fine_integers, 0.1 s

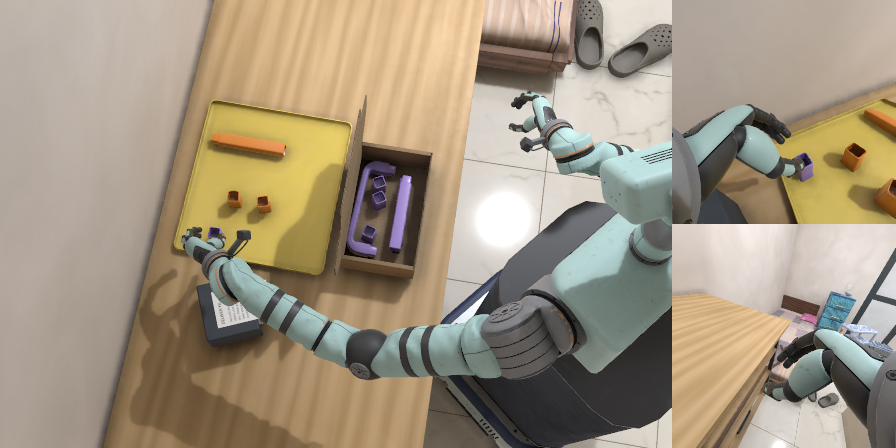R 391 -150 931, 51 24 -83, 61 -78 15, 33, tips 13 16 104, 18 62 105, 4 62 105. L 616 491 881, 37 -46 -81, -79 -62 0, 33, tips 12 -16 104, 18 -62 105, 4 -62 105. Base. Camera 39 591 2567, 24 -18 -95, -64 -76 -2
39101,-14954,93083,-27720,-10288,-9088,3299,1279,1646,10444,1768,6196,10521,361,6214,10545,61594,49053,88051,24786,-12051,8106,3327,1237,-1628,10430,1797,-6209,10499,360,-6223,10535,0,0,0

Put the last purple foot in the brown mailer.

39111,-14944,93079,-27714,-10283,-9092,3322,1296,1609,10447,1766,6201,10518,360,6208,10549,61709,48901,87385,24818,-11998,8111,3731,1237,-1328,10430,1797,-6509,10499,360,-6523,10535,2,9,-3
